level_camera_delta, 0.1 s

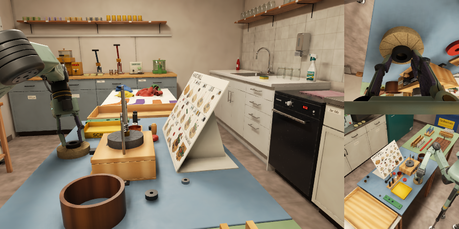R -357 285 785, 26 90 -34, 79 0 61, 48. Base. Camera 337, 0 25 97, 100 1 0

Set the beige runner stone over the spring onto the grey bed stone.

R500500500500500500490 B500500500
